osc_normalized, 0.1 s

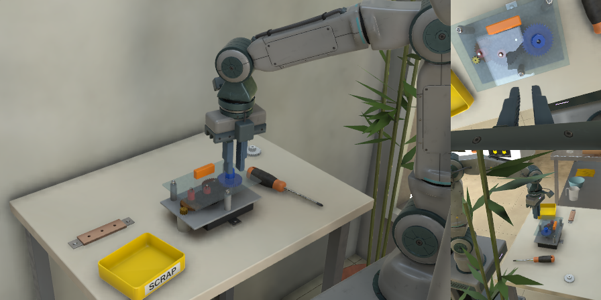R 379 219 1000, 0 0 -100, -18 -98 0, 16. Camera -422 875 1617, 68 -54 -49, -61 -79 2

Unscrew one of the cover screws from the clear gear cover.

[0.016, 0.008, -0.086, 0.007, -0.009, -0.075, 0.71]
